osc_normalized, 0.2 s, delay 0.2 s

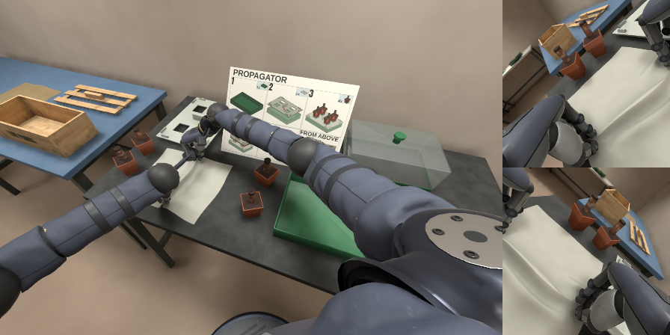R 706 -118 15, 1 4 -100, 67 74 3, 0, tips 16 30 124, 23 45 124, 5 44 124, -10 42 57, -22 42 51. L 583 33 15, 4 0 -100, -87 -50 -3, 1, tips 16 -27 124, 22 -42 122, 6 -43 124, -10 -43 56, -22 -42 51. Base. Head -29 49. Camera 117 -38 591, 58 -31 -75, -48 -88 0

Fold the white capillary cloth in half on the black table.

[-0.001, 0.003, 0.012, 0.000, 0.000, 0.000, 1.00, 0.000, 0.000, 0.000, 0.000, 0.000, 0.000, 0.000, 0.000, 0.000, 0.000, 0.000, 0.000, 0.000, 0.000, 0.000, -0.001, 0.000, 0.019, 0.000, 0.000, 0.000, 1.00, 0.000, 0.000, 0.000, 0.000, 0.000, 0.000, 0.000, 0.000, 0.000, 0.000, 0.000, 0.000, 0.000, 0.000, 0.000, 0.000, 0.000, 0.000, 0.000, 0.000]
